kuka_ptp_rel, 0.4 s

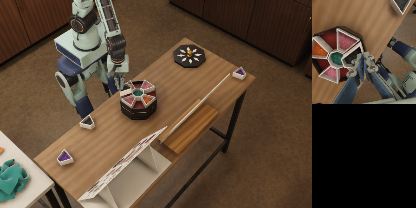R joints -15 10 -29 134 8 38 27, 345 -74 178, -1 0 -100, -73 -68 1, 2. Torso joints 412. Base. Camera 1229 -830 1479, -41 47 -78, 75 66 1

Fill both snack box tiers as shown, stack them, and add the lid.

PTP_REL {A1 -0.03, A2 0.86, A3 0.67, A4 0.02, A5 0.34, A6 -0.69, A7 -1.28}
GRIP(0.0)
